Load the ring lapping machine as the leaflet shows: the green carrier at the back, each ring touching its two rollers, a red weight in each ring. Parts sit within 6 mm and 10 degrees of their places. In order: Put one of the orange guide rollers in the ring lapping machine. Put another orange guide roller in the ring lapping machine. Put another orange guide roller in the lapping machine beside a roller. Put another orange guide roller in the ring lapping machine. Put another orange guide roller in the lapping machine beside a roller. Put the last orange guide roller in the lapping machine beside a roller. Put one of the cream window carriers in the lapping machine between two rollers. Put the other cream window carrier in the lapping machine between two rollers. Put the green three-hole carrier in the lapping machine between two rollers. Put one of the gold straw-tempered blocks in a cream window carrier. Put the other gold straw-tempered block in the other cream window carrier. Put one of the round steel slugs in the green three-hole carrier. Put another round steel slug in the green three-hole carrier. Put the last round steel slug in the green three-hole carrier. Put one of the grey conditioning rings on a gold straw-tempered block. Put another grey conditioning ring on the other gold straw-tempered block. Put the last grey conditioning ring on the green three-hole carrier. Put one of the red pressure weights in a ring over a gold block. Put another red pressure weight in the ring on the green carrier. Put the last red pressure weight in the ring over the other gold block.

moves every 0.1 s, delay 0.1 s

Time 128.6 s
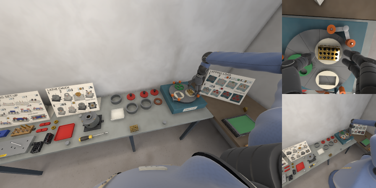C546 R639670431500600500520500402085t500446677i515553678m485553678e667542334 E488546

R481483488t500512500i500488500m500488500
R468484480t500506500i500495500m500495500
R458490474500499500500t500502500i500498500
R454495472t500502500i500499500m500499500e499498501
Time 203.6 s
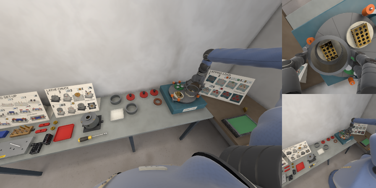C546 R638665429500600500405500531119t500428677i515570678m485569679e667536332 E488546

R498503499
R499503498
R499503498
R499503498
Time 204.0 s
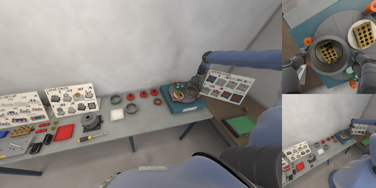C546 R638669430500600500405500531119t500428677i515570678m485569679e666537333 E488546

R501503498e498511503
R503502497e499512502
R504502496
R503500497500500500500
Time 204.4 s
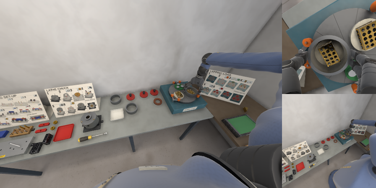C546 R639673429500600500405500531119t500428677i515570678m485570679e667541333 E488546

R502499497
hold
hold
R501500498t500513501i500490501m500490501
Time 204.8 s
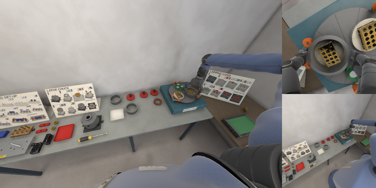C546 R640674429500600500405500531119t500428677i515570678m485570679e667542333 E488546

R501499498t500499500i500500501m500500501
Rt500498500i500501500m500501500
Rt500497500i500502500m500502500
Rt500496500i500502500m500502500
Rt500492500i500506500m500506500
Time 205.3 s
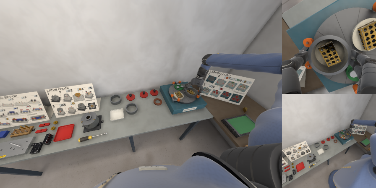C546 R640674429500600500405500531124t500426677i515574678m485573678e667542333 E488546

Rt500494500i500507500m500507500
Ri500504500m500505500
R499496498t500498500i500502500m500503500
R498490498
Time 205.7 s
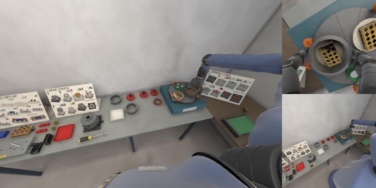C546 R640674429500600500405500531138t500419677i515581678m485580678e667542333 E488546

R496482499t500499499
R495476499
R493473498
R482477496
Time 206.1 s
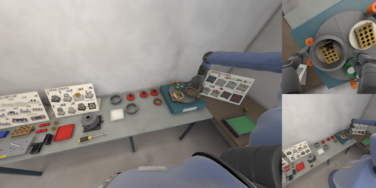C546 R639668429500600500405500531140t500418677i515581678m485581678e668540332 E488546

R468482494
R457488492e489495513
R450493492e487494515
R447497492
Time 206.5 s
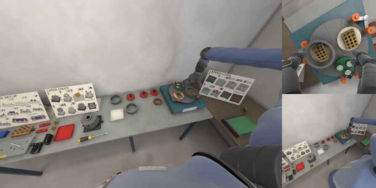C546 R626660427500600500405500531141t500418676i515581678m485581678e667537333 E488546

R447499491
R448501490
R448501491e483500519
R447503491e480500521
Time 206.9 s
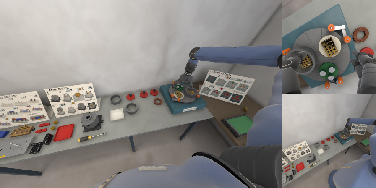C546 R604660424500600500405500531141t500418676i515581678m485581678e661536340 E488546

R447503491e479501521
R448505491e477504522
R448504492e476504522
R448506491e473504523
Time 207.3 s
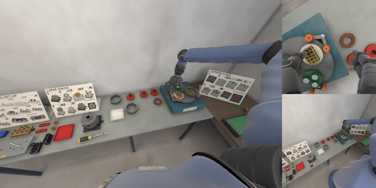C546 R581662421500600500405500531141t500418676i515581678m485581678e651536350 E488546

R448506490
R448506491
R448507491
R448508491e465507523
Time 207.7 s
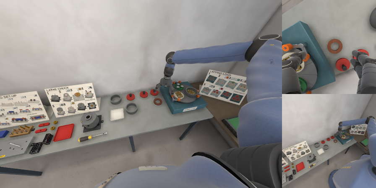C546 R558665417500600500405500531141t500418676i515581678m485581678e639537360 E488546

R449509491e464506522
R449509491e463510521
R449509491e465511519
R449510491e462510519
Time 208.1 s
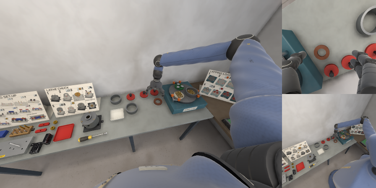C546 R536670414501600500405501531141t500418676i515581678m485581678e623540370 E488546

R449511491e460512517
R449511492e459513516
R450514490e460515515
R449512492
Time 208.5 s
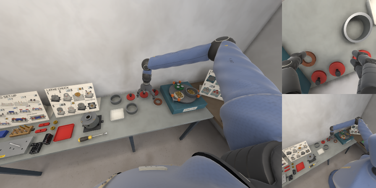C546 R514675411501600500405501531141t500418676i515581678m485581678e605544378 E488546

R450516491
R453518491
R457518492e462515507
R468517494
